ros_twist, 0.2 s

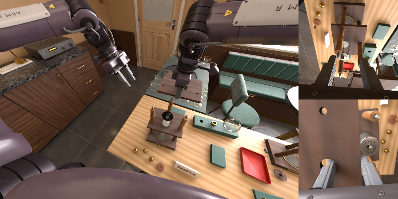R 481 -54 414, -1 0 -100, -98 17 1, 41. L 477 177 448, -9 -49 -86, 98 -17 0, 40. Base. Head 11 49. Camera 133 17 745, 64 13 -76, 19 -98 0

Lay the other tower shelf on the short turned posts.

right_twist: {linear: {x: -0.203, y: 0.073, z: 0.001}, angular: {x: -0.01, y: 0.00, z: 0.11}}
right_gripper: {position: 0.031}
left_twist: {linear: {x: 0.000, y: 0.000, z: 0.000}, angular: {x: 0.00, y: 0.00, z: 0.00}}
left_gripper: {position: 0.040}
cmd_vel: {linear: {x: 0.000, y: 0.000}, angular: {z: 0.00}}
head: {pan: 0.00, tilt: 0.00}
